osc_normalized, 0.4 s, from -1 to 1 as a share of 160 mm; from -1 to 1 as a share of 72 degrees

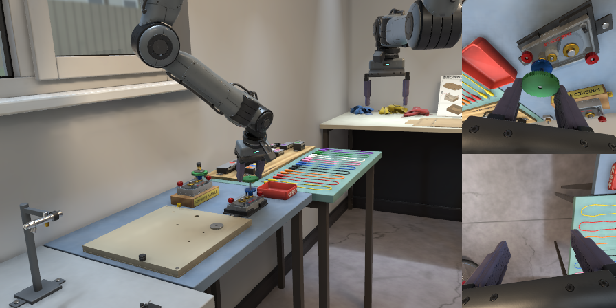R 508 -95 1099, 0 0 -100, 0 100 0, 94. L 335 283 897, 32 29 -90, -67 74 0, 50. Base. Camera -828 -188 1239, 89 40 -21, 40 -91 -6

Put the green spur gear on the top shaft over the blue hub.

[0.000, 0.000, 0.000, 0.000, 0.000, 0.000, -1.00, -0.004, -0.005, -0.160, 0.000, 0.000, 0.000, 0.13, 0.000, 0.000, 0.000]
